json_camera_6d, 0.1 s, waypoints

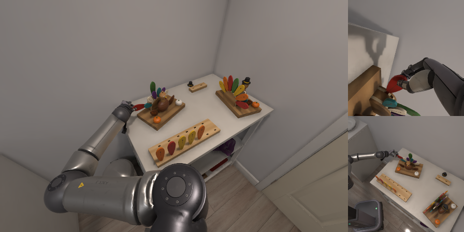R -223 -44 756, 45 -5 89, -80 -47 38, 1, tips 13 31 104, 19 45 105, 5 45 105, -8 37 46. Base. Head -78 45. Camera 1455, 0 -71 -71
{"arm": {"position": [-0.223, -0.044, 0.756], "rotation": [-0.397, 0.881, 0.257, -0.798, -0.470, 0.378], "gripper": 0.001, "thumb": [0.013, 0.031, 0.104], "index": [0.019, 0.045, 0.105], "middle": [0.005, 0.045, 0.105], "ring": [-0.008, 0.037, 0.046]}, "base": [0.000, 0.000, 0.000], "head": [-1.357, 0.785]}

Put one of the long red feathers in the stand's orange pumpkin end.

{"arm": {"position": [-0.212, -0.048, 0.769], "rotation": [-0.395, 0.881, 0.261, -0.797, -0.470, 0.380], "gripper": 0.001, "thumb": [0.016, 0.046, 0.099], "index": [0.018, 0.036, 0.102], "middle": [0.005, 0.040, 0.102], "ring": [-0.008, 0.037, 0.046]}, "base": [0.001, 0.000, -0.001], "head": [-1.348, 0.786]}
